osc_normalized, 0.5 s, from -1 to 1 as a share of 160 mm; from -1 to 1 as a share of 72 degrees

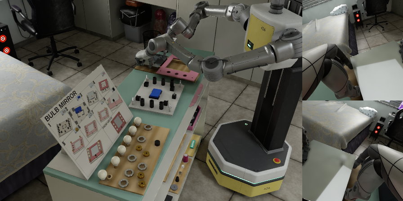R 568 -393 851, 22 22 -95, 73 -68 1, 39, tips 12 13 134, 15 89 136, 7 47 80, -11 43 71. L 687 -271 851, -19 -24 -95, -77 63 -1, 32, tips 13 -18 134, 15 -84 135, 7 -47 80, -11 -43 71. Base. Camera 1080 1280 1740, -22 -78 -59, -96 27 -1

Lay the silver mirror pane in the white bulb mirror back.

[-0.001, 0.001, 0.104, 0.000, 0.000, 0.000, 0.30, -0.001, 0.009, 0.000, -0.002, -0.020, 0.002, -0.005, 0.000, -0.017, 0.000, -0.001, -0.025, 0.003, 0.004, 0.112, 0.000, 0.000, 0.000, 0.40, 0.000, 0.000, 0.000, 0.000, 0.000, 0.000, 0.000, 0.000, 0.000, 0.000, 0.000, 0.000, 0.000, 0.000, 0.000]
